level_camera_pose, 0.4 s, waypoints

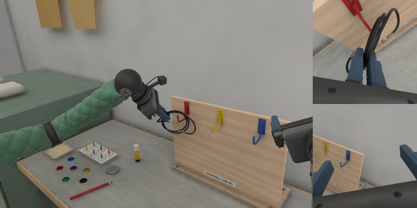R 265 195 412, 31 7 95, 88 -38 -26, 110. L 9 371 835, 55 76 35, 5 39 -92, 8. Camera 1508, -3 36 93, 100 7 0
R566549353531507595588462474110 L502593459555576535505539408008

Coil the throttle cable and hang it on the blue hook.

R566549353531507595588461474110 L503593441555576535505539408000
